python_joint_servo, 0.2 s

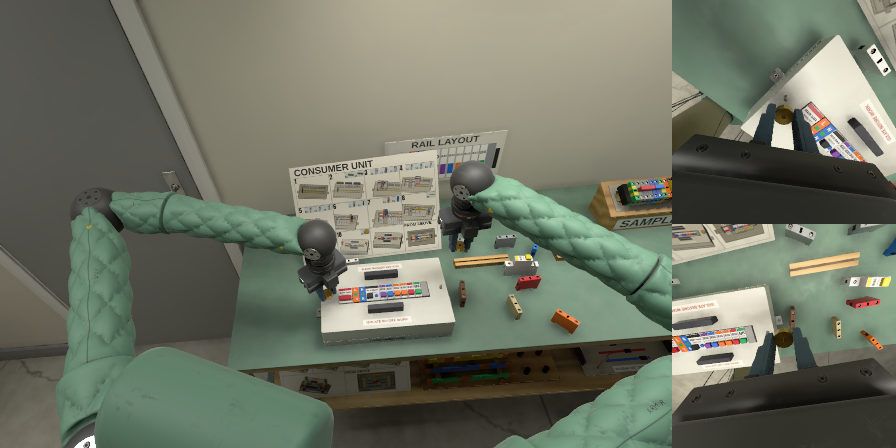R joints 92 59 -83 117 -86 98 -139, 680 -291 194, 0 -1 -100, 30 -95 1, 25. L joints 98 35 -98 128 -87 83 137, 556 27 114, 0 0 -100, 71 -70 0, 24. Torso joints 621. Camera 10 -181 992, 65 19 -73, 18 -98 -10
right.servo_j([1.609, 1.036, -1.440, 2.046, -1.493, 1.708, -2.427])
right.gripper.move(0.025)
left.servo_j([1.719, 0.619, -1.712, 2.239, -1.518, 1.453, 2.399])
left.gripper.move(0.024)
torso.move(0.621)

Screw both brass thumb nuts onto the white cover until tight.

right.servo_j([1.563, 1.030, -1.452, 2.125, -1.522, 1.669, -2.347])
right.gripper.move(0.000)
left.servo_j([1.719, 0.618, -1.712, 2.239, -1.517, 1.453, 2.399])
left.gripper.move(0.000)
